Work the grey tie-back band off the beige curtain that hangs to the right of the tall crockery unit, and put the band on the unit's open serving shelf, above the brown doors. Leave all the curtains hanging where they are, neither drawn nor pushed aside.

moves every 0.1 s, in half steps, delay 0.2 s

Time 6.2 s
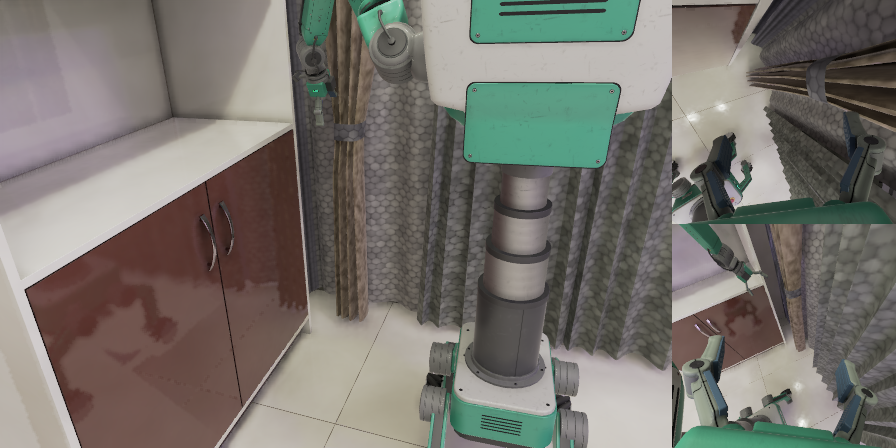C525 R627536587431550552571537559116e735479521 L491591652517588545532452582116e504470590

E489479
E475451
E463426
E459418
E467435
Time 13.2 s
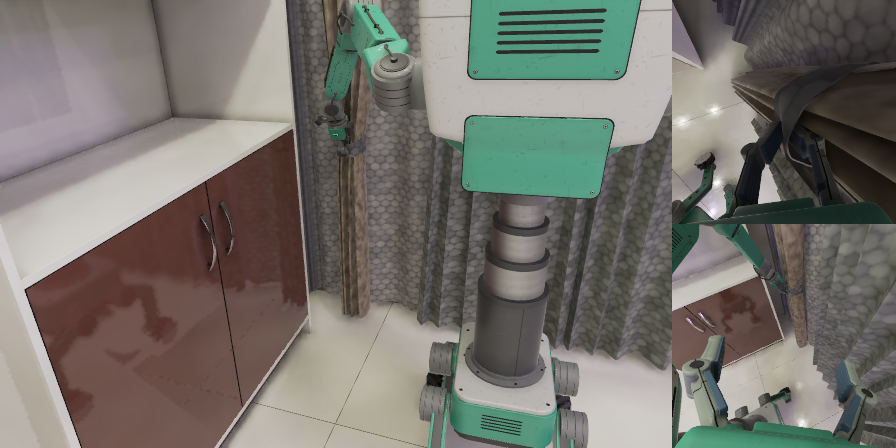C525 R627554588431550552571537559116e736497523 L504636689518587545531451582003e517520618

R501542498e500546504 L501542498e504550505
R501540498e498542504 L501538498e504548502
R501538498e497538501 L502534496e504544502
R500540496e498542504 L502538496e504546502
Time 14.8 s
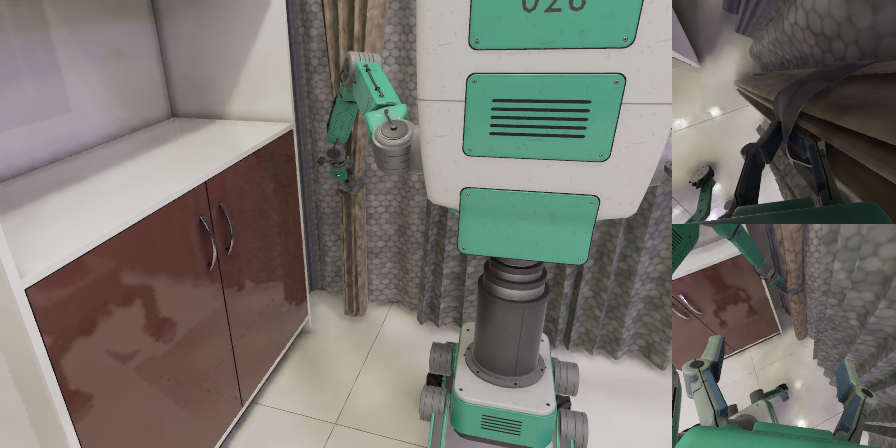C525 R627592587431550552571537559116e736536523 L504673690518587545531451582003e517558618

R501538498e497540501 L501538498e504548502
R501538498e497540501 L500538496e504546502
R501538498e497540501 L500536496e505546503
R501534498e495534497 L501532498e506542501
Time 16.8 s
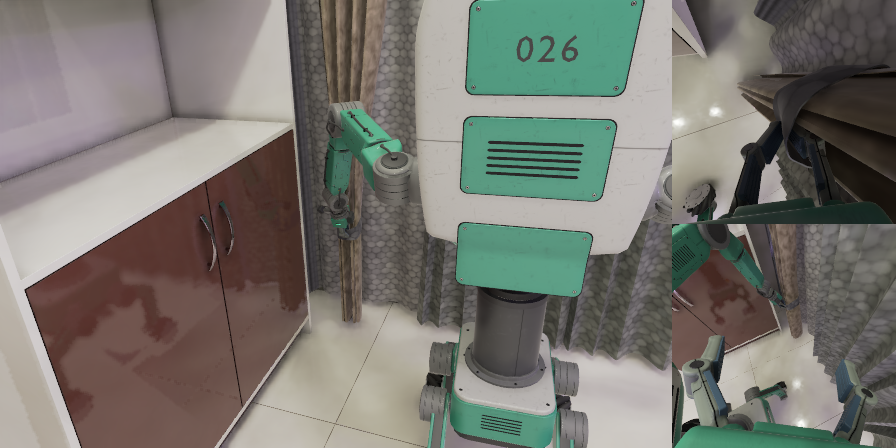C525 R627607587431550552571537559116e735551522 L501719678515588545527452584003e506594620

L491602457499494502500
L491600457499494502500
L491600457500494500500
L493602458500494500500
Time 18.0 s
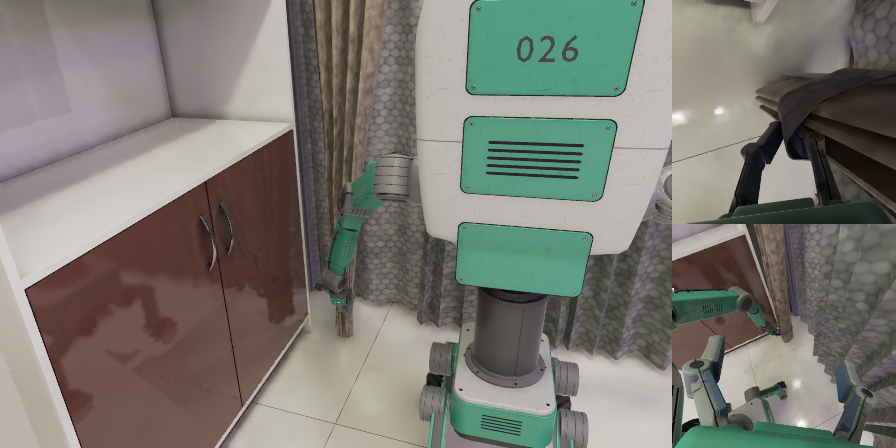C525 R627607587431550552571537559116e735551522 L495783650509589544518455587003e511655608

L485562425497502501500
L485562420
L484562419497502501500
L483558421497502501500
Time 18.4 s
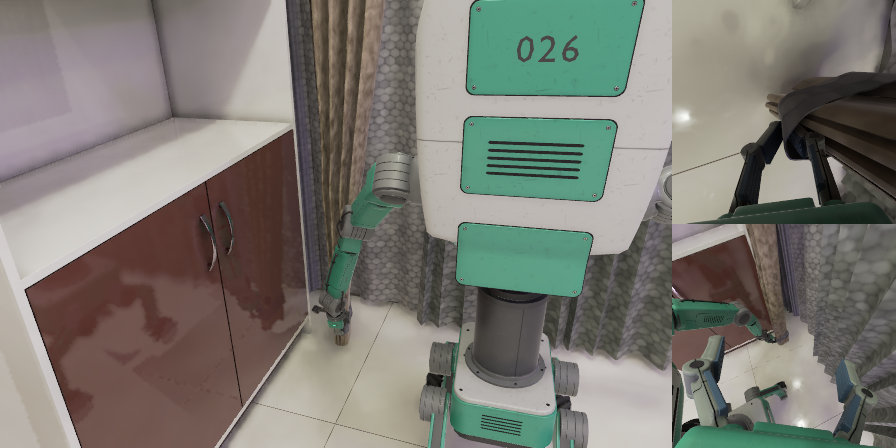C525 R627607587431550552571537559116e735551522 L492798634509590542519457588003e510669596

L484550422496502503500
L484544419496502503500
L483530416497502501500
L480518413496502500500
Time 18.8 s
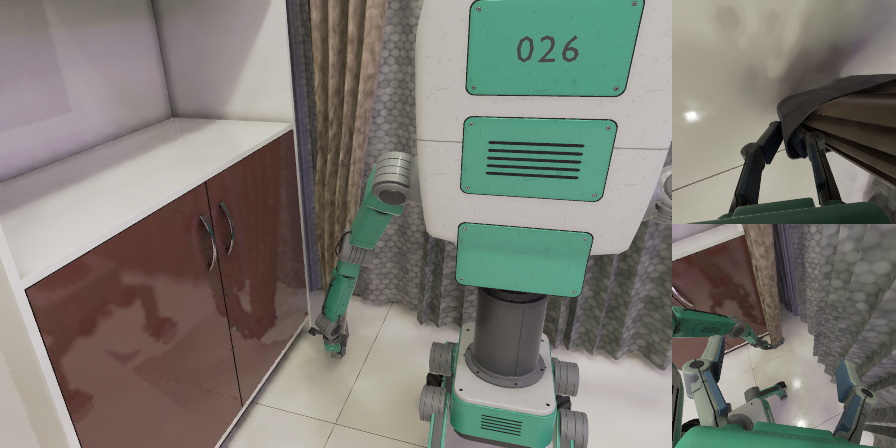C525 R627607587431550552571537559116e735551522 L488810618509591540521459589003e508680581

L479506415495502502500
L479500415495504502500
L480498413
L482498418496502500500
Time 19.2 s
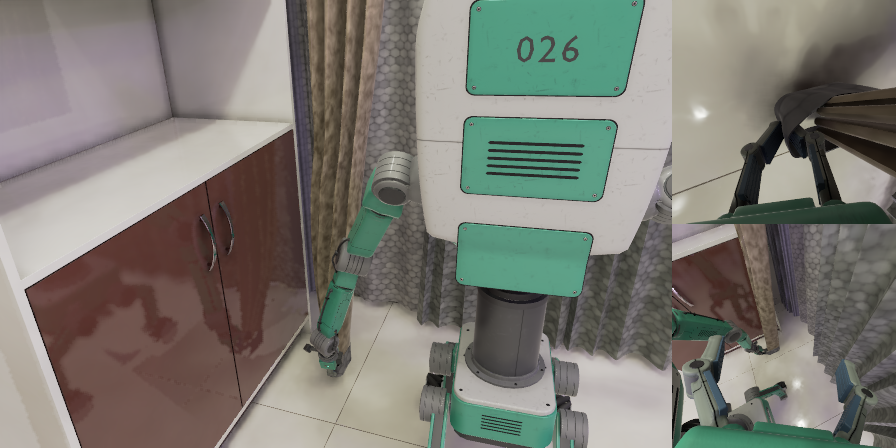C525 R627607587431550552571537559116e735551522 L484813600509592537523462590003e506682577

L488498446
hold
hold
hold
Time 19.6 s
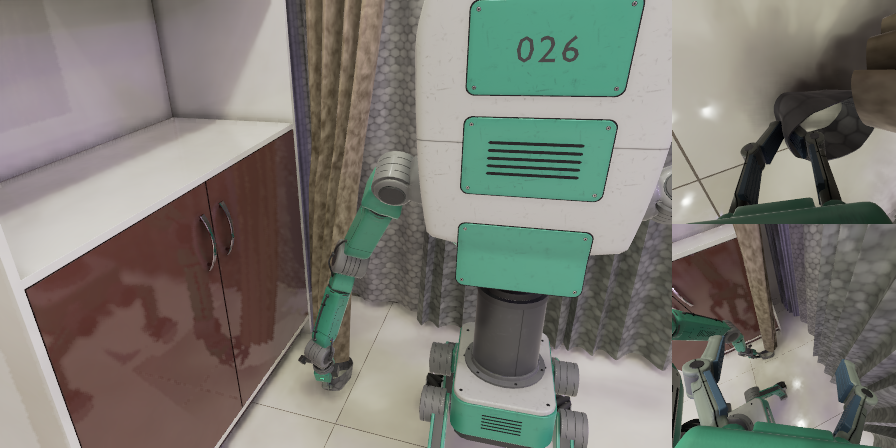C525 R627607587431550552571537559116e735551522 L481813588509593535524463590003e504683575

hold
hold
L501498503
hold
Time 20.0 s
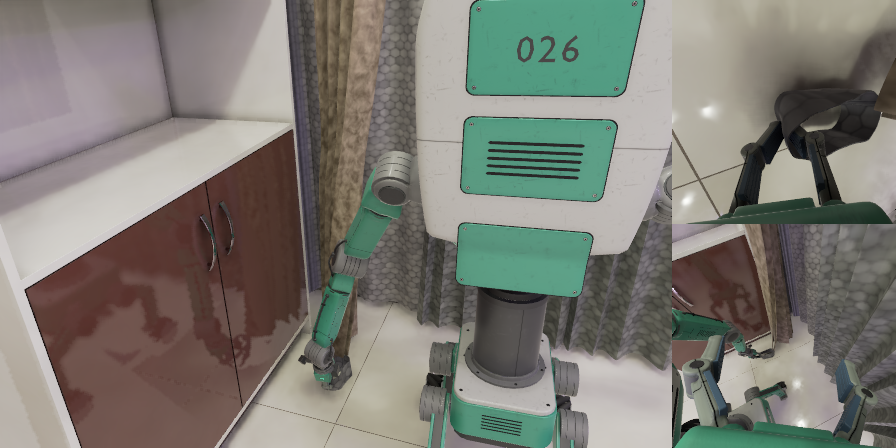C525 R627607587431550552571537559116e735551522 L481813588509593535524464590003e504683575

hold
L500496500
hold
hold
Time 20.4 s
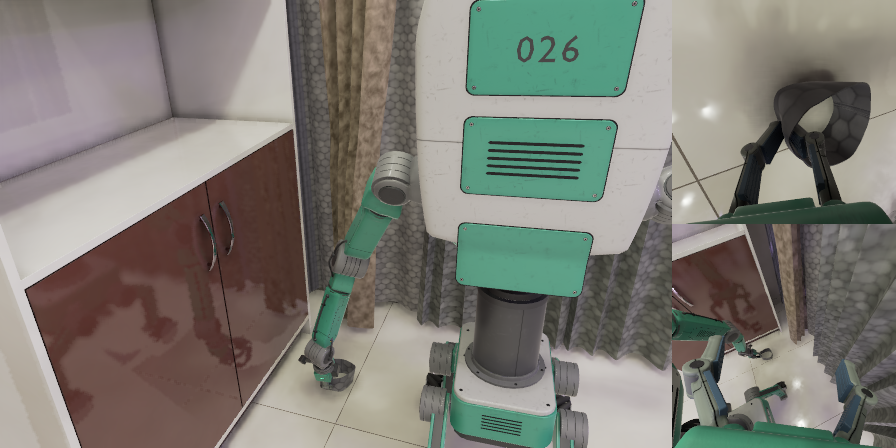C525 R627607587431550552571537559116e735551522 L481813589509593535524464590003e504683575

L500456522502502501500e505466559
L500414543503504499500
L502392557503506499500
L504394552504506497500
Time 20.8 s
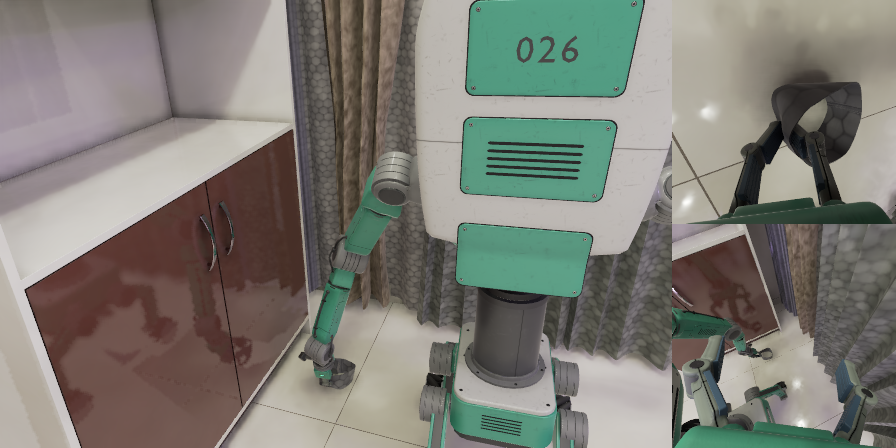C525 R627607587431550552571537559116e735551522 L481805593510593536525462589003e504676586

L505394555505506498500
L503392554505506498500
L503394554504506497500
L503394554504506497500
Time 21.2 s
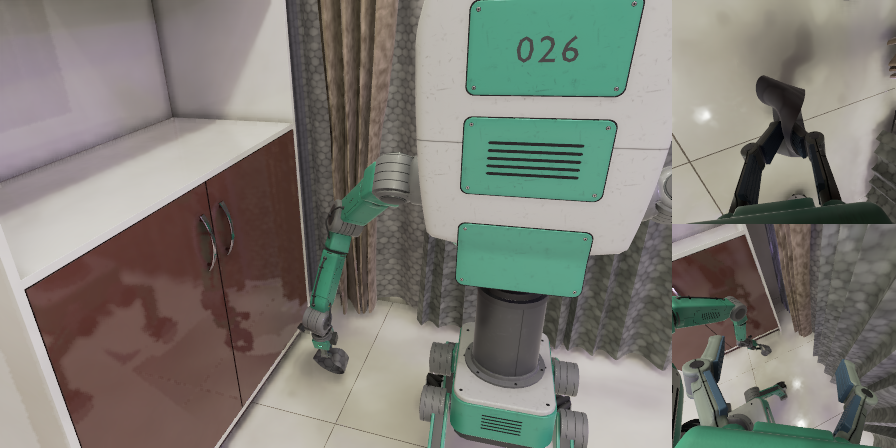C525 R627607587431550552571537559116e735551522 L482786603511592538528460587003e502661600

L503394554505504498500e496402547
L503392551505504498500e501404541
L502392548504506497500e500402534
L500390543504504497500e495396527
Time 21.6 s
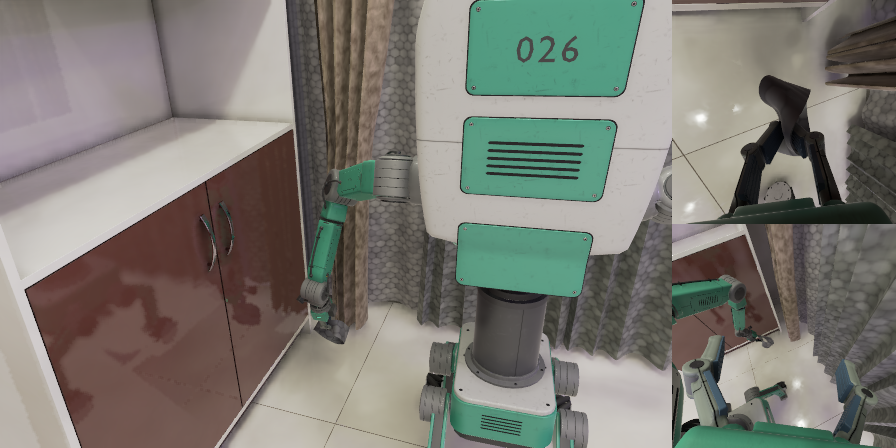C525 R627607587431550552571537559116e735551522 L482765614514590541530457585003e500641612

L501388532
L500386522503498499500
L498382517503496499500
L496382512
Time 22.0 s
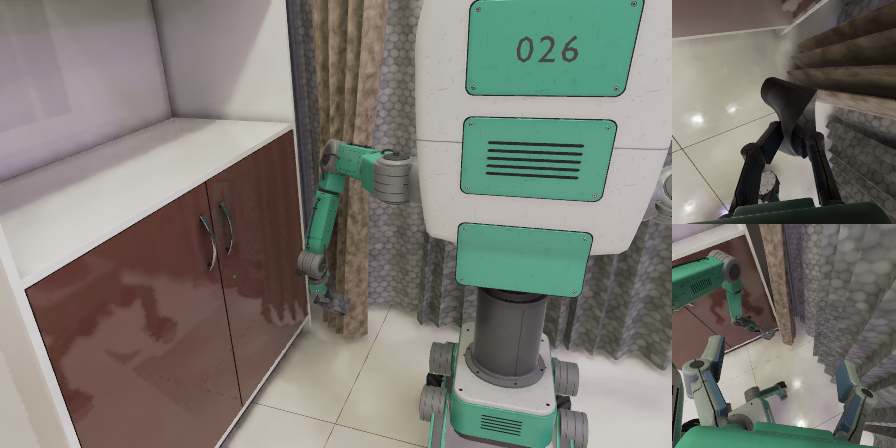C525 R627607587431550552571537559116e735551522 L482743621516589542531455584003e500619618

L497382510500496500500
L497382510500496500500
L497382510500496500500
L496380507502496501500
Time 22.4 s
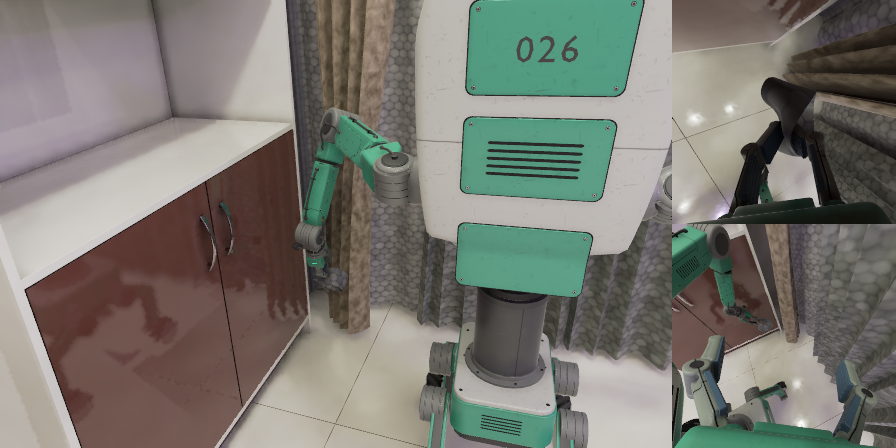C525 R627607587431550552571537559116e735551522 L481716624514589543528455584003e502590618

L495380509502496501500
L497380510501496498500e536396467
L497382510501496498500
L495382509500494500500
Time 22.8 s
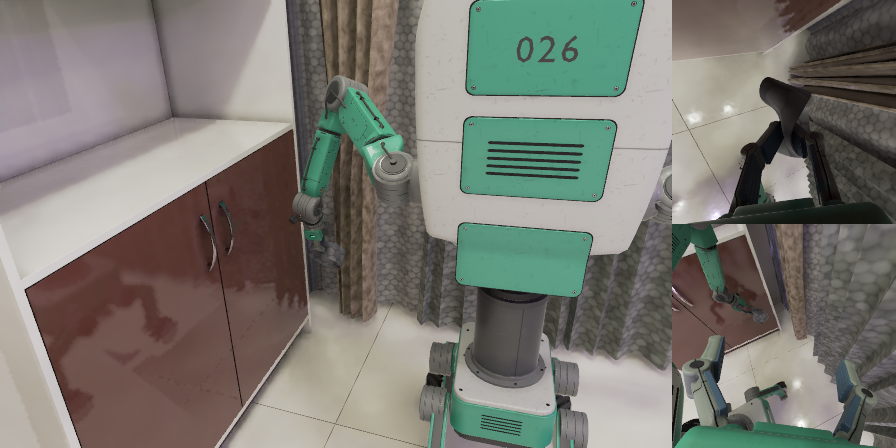C525 R627607587431550552571537559116e735551522 L480692626513589544526454585003e508567612

L495382509
L496382507500496500500
L498382508503496499500e554424445
L496382507503496499500e561436448
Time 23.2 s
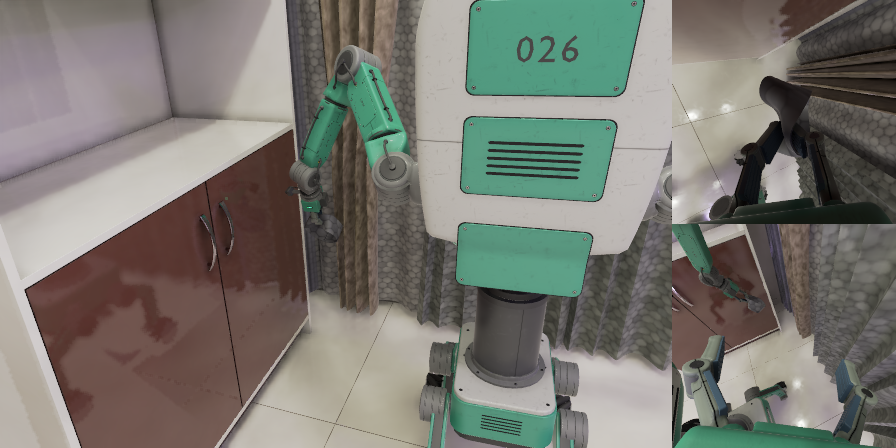C525 R627607587431550552571537559116e735551522 L479669628512589545523454586003e516547601

L497384510500496500500
L497384510500496500500
L495382509500496500500e563462456
L495382509501494498500e561472462
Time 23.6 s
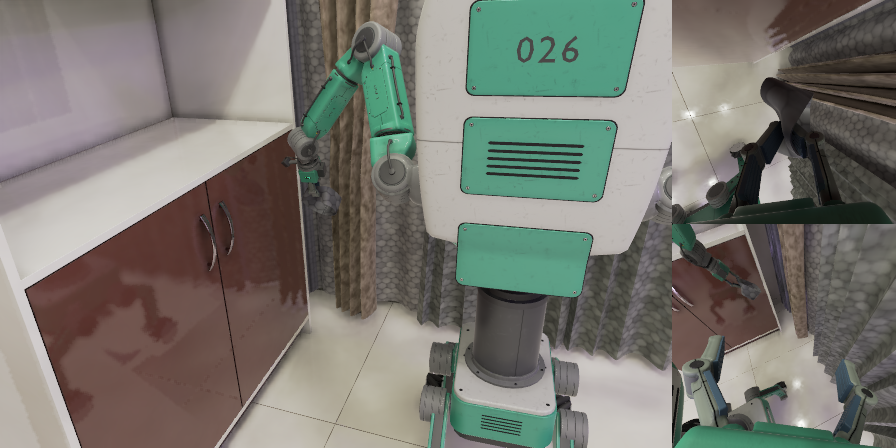C525 R627607587431550552571537559116e735551522 L479648630510588546521453586003e526537592

L497384510e556478466
L498386508502496501500e549482467
L496384507502496501500e544486469
L495384509501496498500e534490473
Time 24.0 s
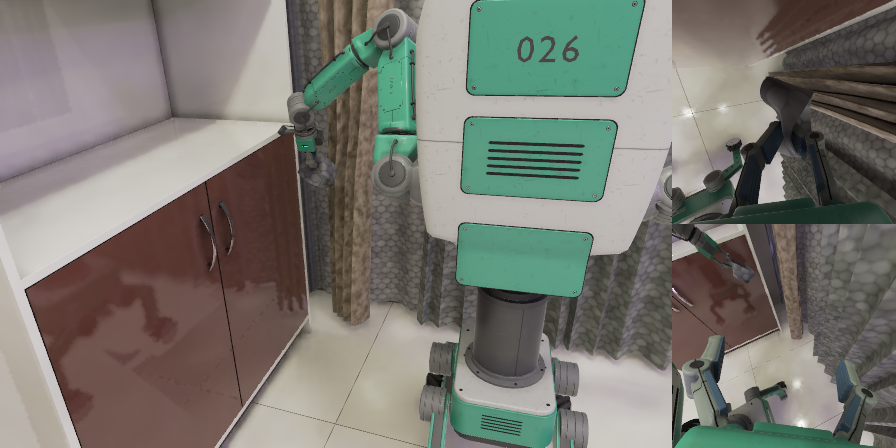C525 R627607587431550552571537559116e735551522 L478621632509588547518453586003e541529581

L492386507501496498500e523492478
L486388506503494499500e515492481
L472392506503486499500
L460398504503478499500
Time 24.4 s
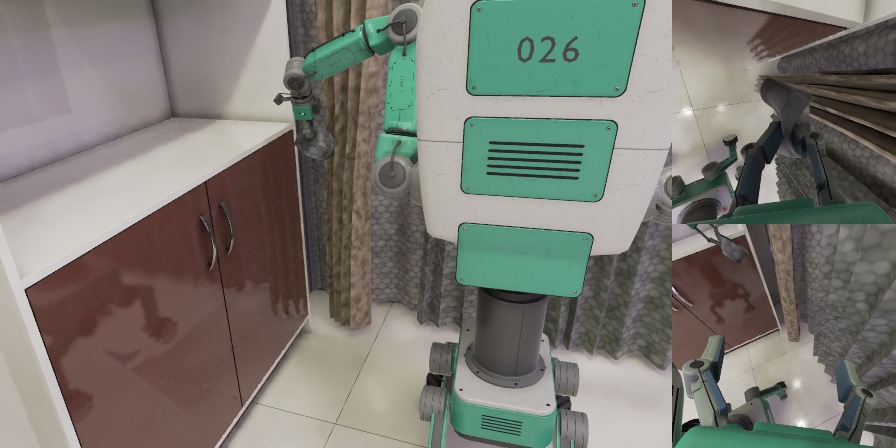C525 R627607587431550552571537559116e735551522 L476597634508588548514452586003e547527576

L444406503504472500500
L434414501504470500500e477500510
L423428500504468500500e465506520
L413444502504468502500e455508526
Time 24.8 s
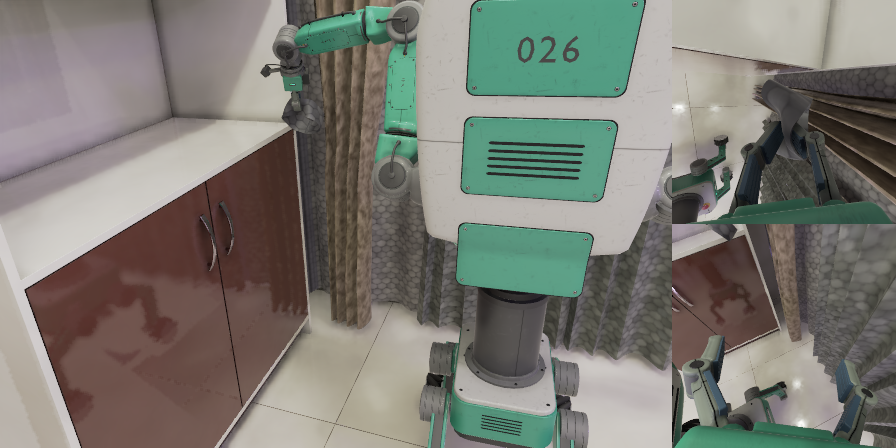C525 R627607587431550552571537559116e735551522 L465577635499587550498450587003e543526575

L402464503504466502500e444512529
L393480505504466502500e436518532
L389494505504466502500e430524535
L386500506504464502500
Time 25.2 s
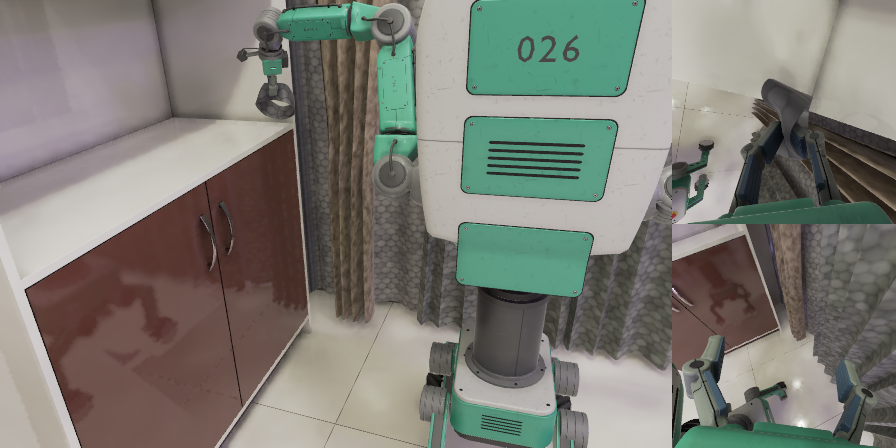C525 R627607587431550552571537559116e735551522 L445569636487586550478449583003e532528581

L386502506504464502500
L386502506504466502500
L385502505503466504500e414544530
L385500505503466504500e412550526
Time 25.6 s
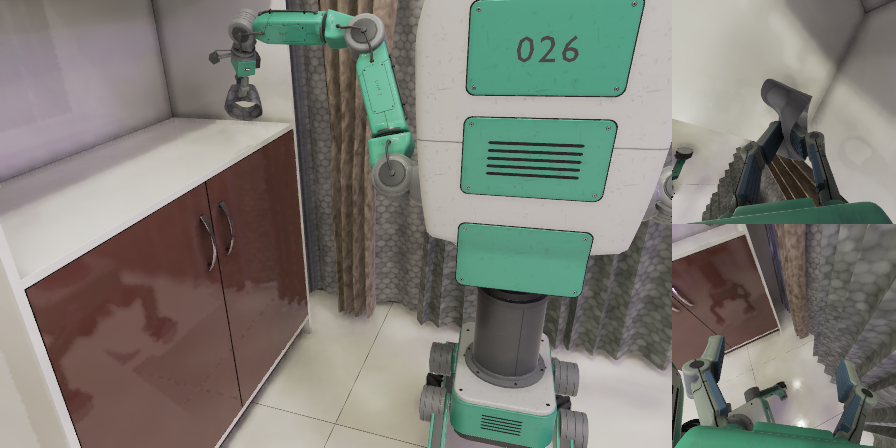C525 R627607587431550552571537559116e735551522 L421570637475585546459448575003e515534587

L386502506503466504500e405556518
L394500503504468502500e404556506
L434500501504478502500e436540502
L477496501
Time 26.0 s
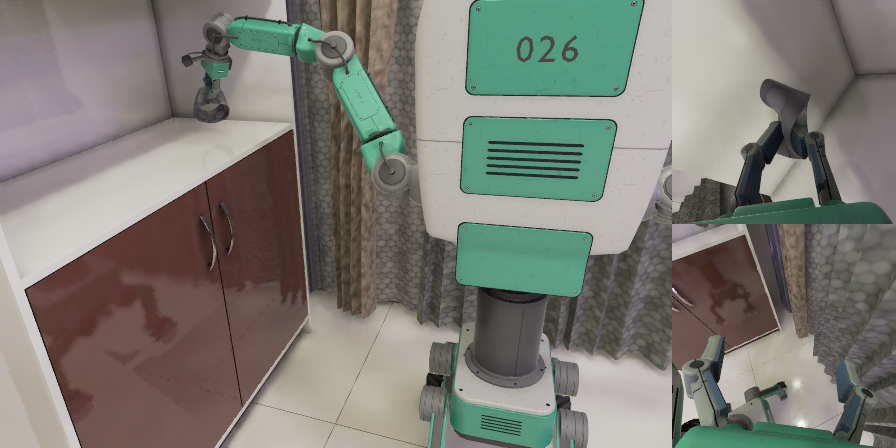C525 R627607587431550552571537559116e735551522 L400571638465585539444447564003e500542590

L503492499
hold
hold
hold
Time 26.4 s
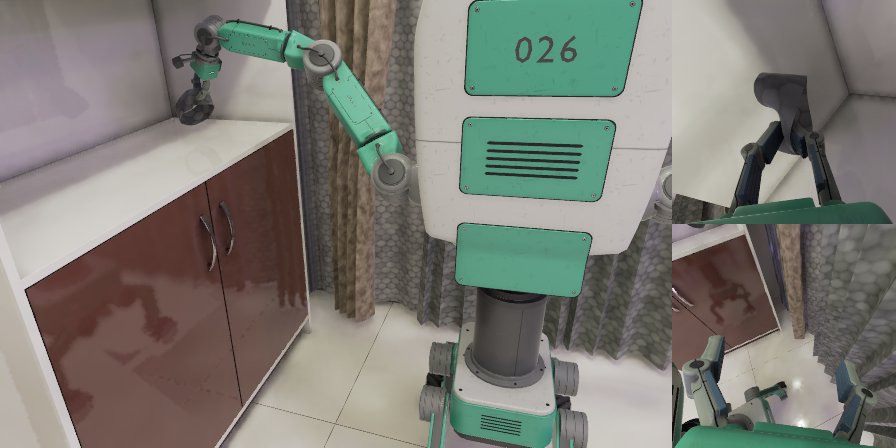C525 R627607587431550552571537559116e735551521 L394571639461584538441446559003e492547590

hold
L501496494
hold
L502496496
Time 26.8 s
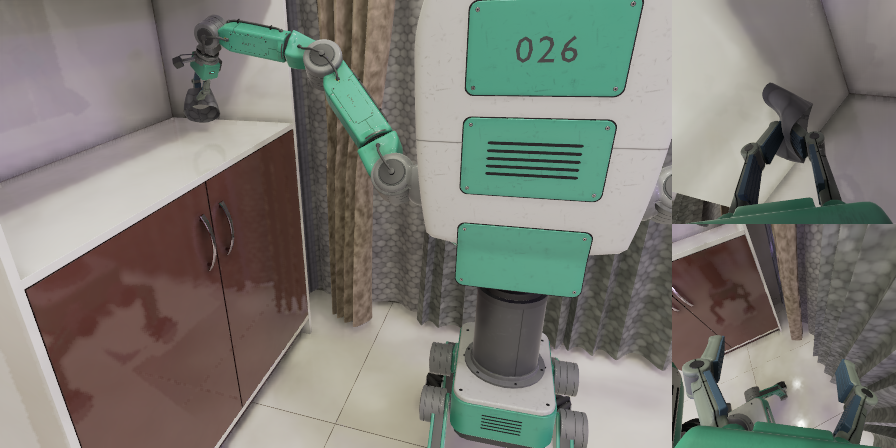C525 R627607587431550552571537559116e735551521 L394571639462584538441446560003e492547590

hold
hold
L506524492
L511550488
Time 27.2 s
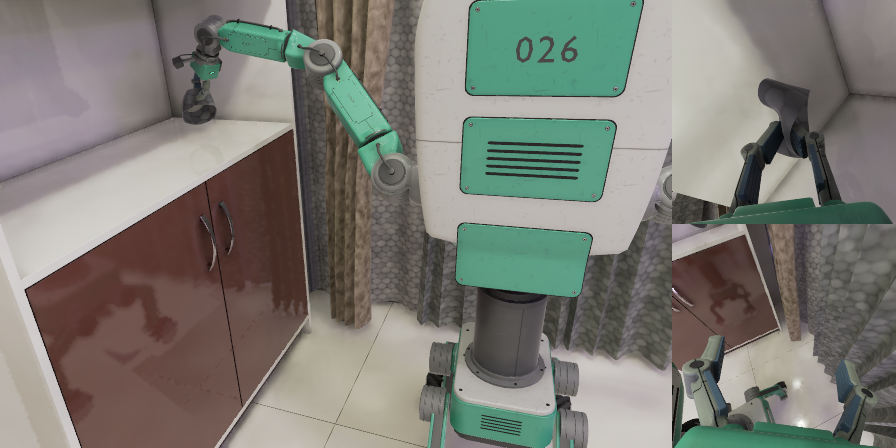C525 R627607587431550552571537559116e735551522 L394571639462584538441446560003e492547590

L515560485498500499500
L517554484
L522548480497500496500e527502517
L525540477
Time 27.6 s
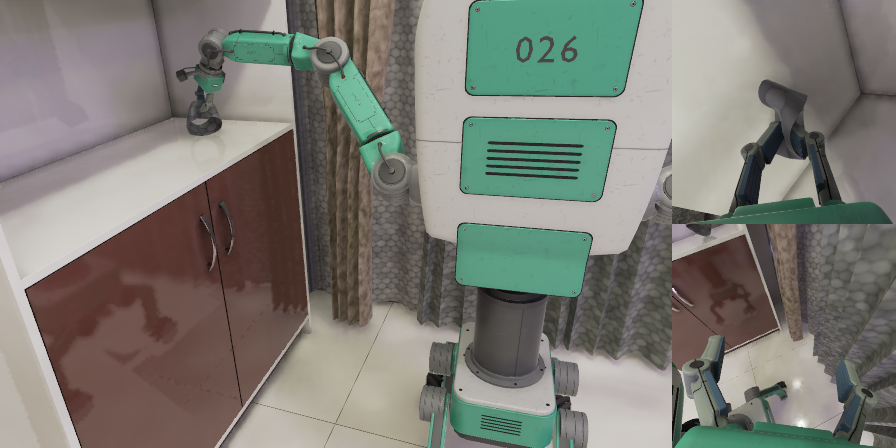C525 R627607587431550552571537559116e735551522 L396582637462584538441446560003e497546592

L529532475497500496500
L529530475
L529528475497498496500
L528528476
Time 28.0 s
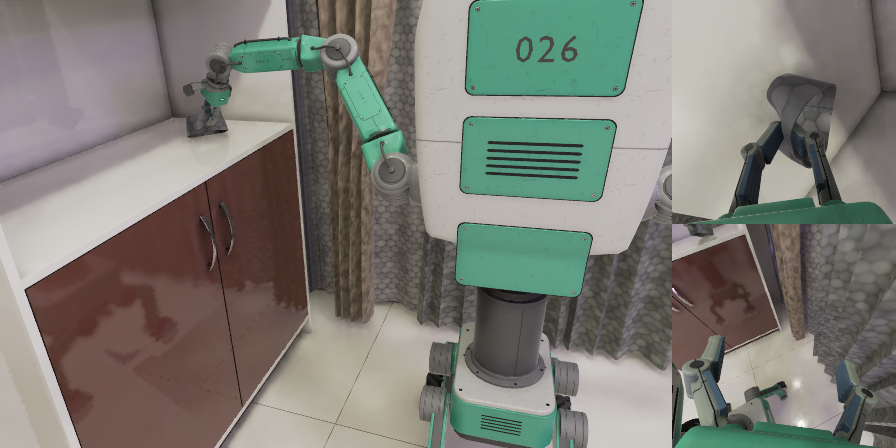C525 R627607587431550552571537559116e735551522 L401591632463586537440448561003e503545594

L520516483498500499500
hold
hold
hold
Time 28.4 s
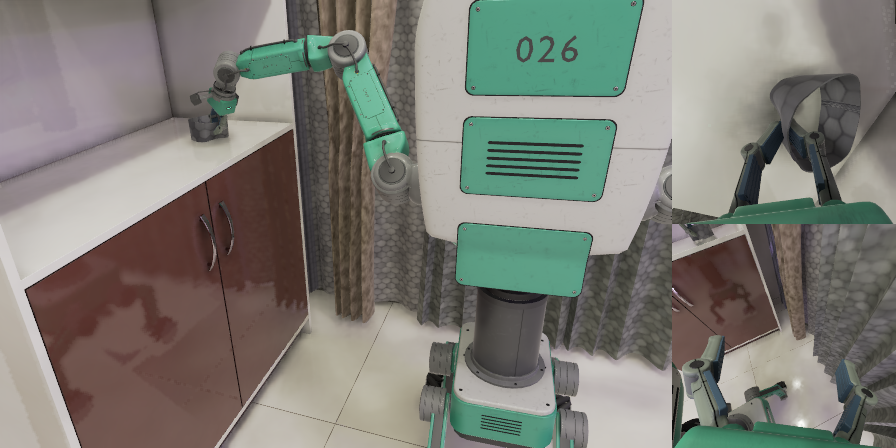C525 R627607587431550552571537559116e735551522 L406596629464586536439449561003e508543594

L499496497500500500537
hold
hold
hold
hold
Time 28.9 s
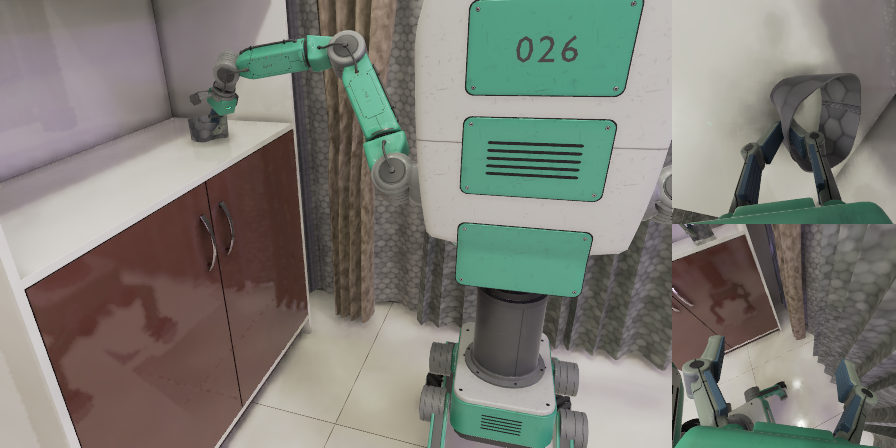C525 R627607587431550552571537559116e735551522 L406596629464586535439450562003e508543594

hold
hold
hold
L505492496
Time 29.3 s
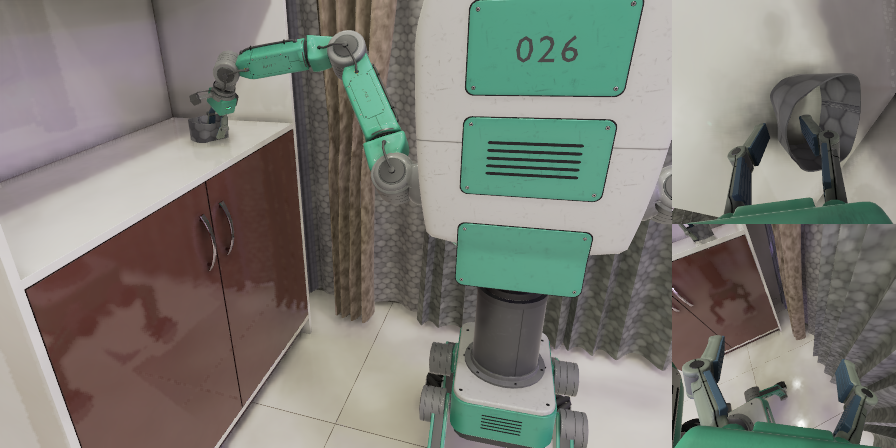C525 R627607587431550552571537559116e735551522 L406596629464586535439450561040e508543594

L512468486
L521442477
L526428471e524482488
L529430470501498498540
L532438465499498497540
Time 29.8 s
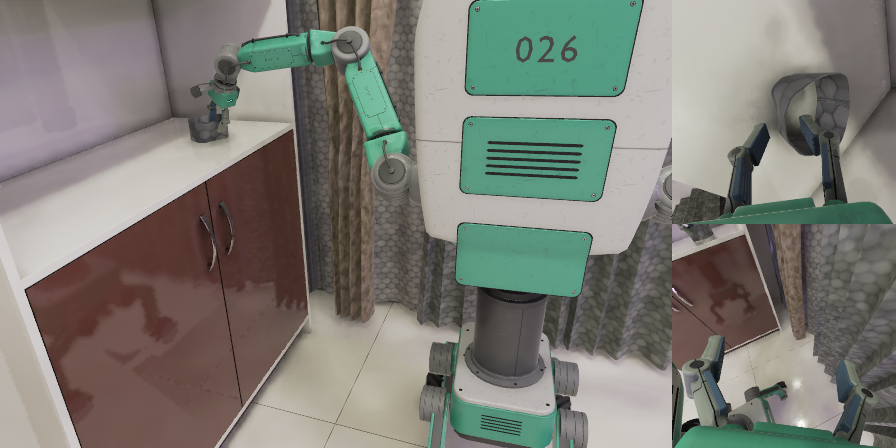C525 R627607587431550552571537559116e735551522 L409587625464586536439449561040e512539592

L536442458498500499540
L543450444500500500540
L550460434502500501540
L559468422502500501527e560472472
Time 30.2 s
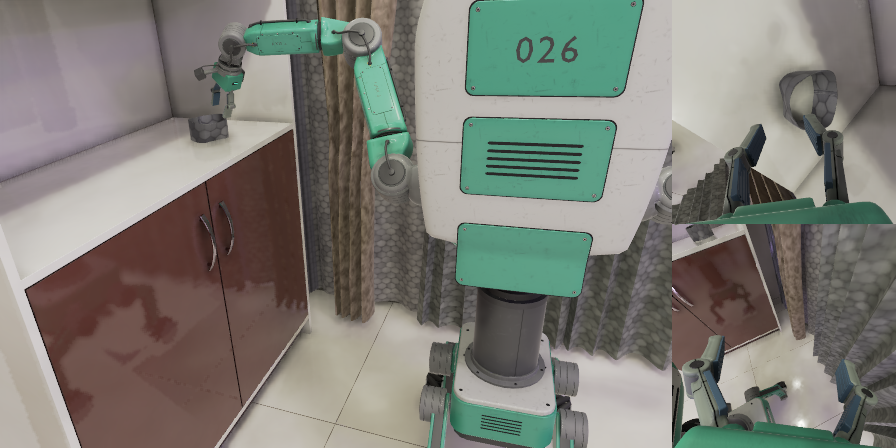C525 R627607587431550552571537559116e735551522 L416575617465587535438450561073e520534587

L561474417e562476472
L563476414e562478467
L559478418500500500500e557480464
L539484448
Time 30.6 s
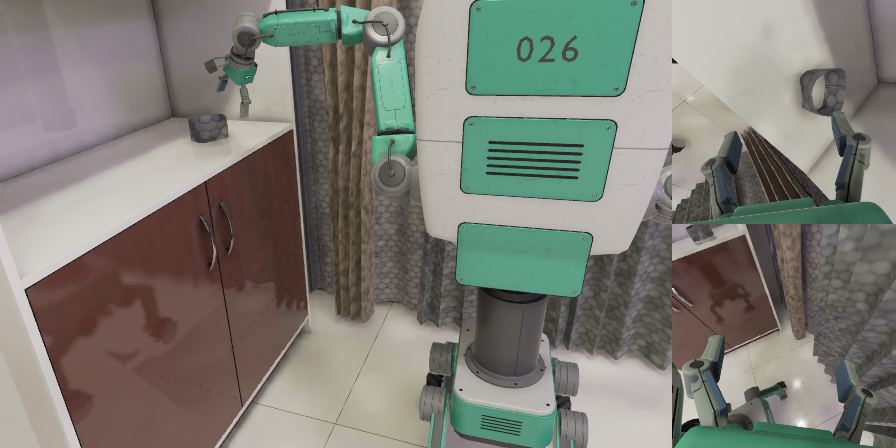C525 R627607587431550552571537559116e735551522 L429570600464586536439449560100e533528579

L515494481
hold
hold
hold
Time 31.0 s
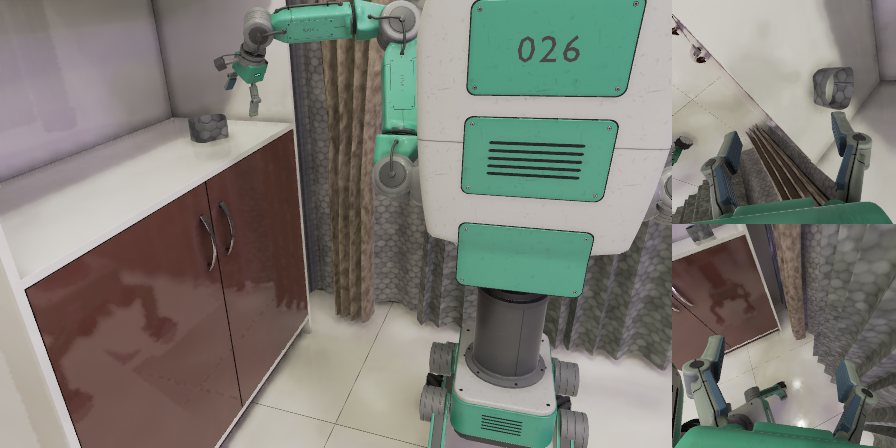C525 R627607587431550552571537559116e735551522 L434569594464586536439448560100e538526576

hold
hold
L502494496
hold
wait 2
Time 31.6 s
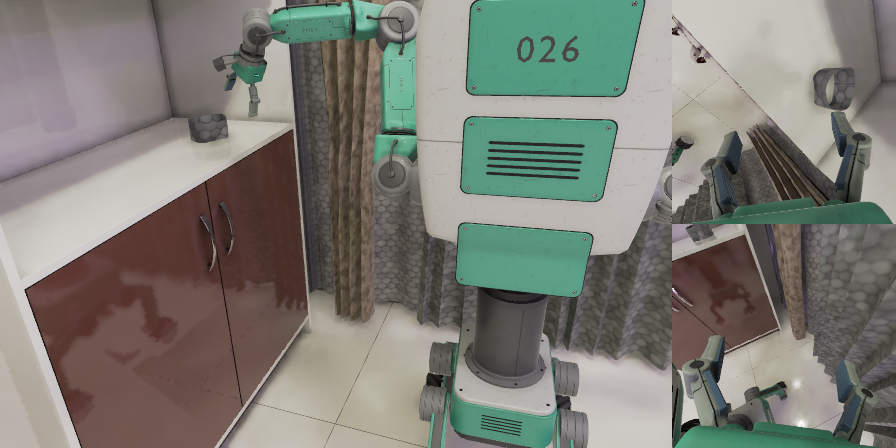C525 R627607587431550552571537559116e735551522 L433569594464586536439449560100e537526576

L501496498
hold
hold
hold
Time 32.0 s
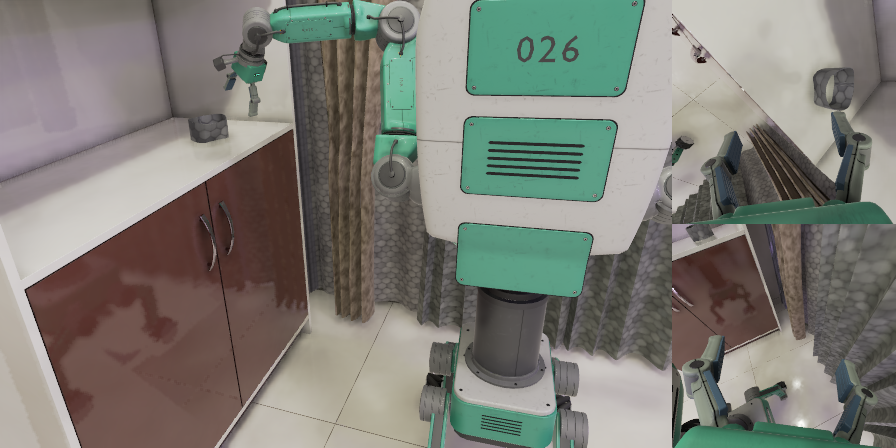C525 R627607587431550552571537559116e735551522 L433568594464586536439449560100e537526576

hold
hold
hold
hold
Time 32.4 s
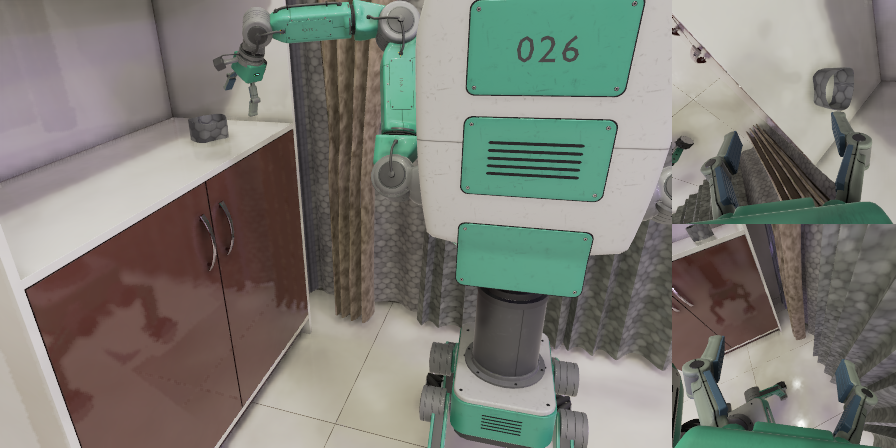C525 R627607587431550552571537559116e735551522 L433568594464586536439449560100e537526576

done
